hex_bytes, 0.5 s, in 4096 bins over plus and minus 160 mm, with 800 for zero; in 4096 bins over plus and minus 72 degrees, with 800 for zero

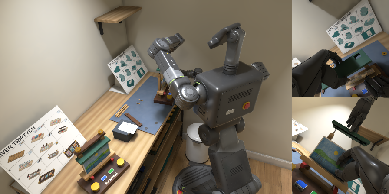R 132 877 1408, -83 56 -1, -56 -83 -1, 12, tips 15 33 124, 24 60 125, 6 60 125, -10 40 66, -22 39 60. L 79 723 1384, -2 100 0, 95 2 -32, 41, tips 15 -20 124, 23 -76 125, 6 -76 125, -10 -42 57, -22 -42 51. Base. Camera 1860, -4 59 80, 100 7 0

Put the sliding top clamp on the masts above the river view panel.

800800800800800800E0D8008008008008008008008008008008008008008008008057FF9A5800800800BBA800800800800800800800800800800800800800800800800800800
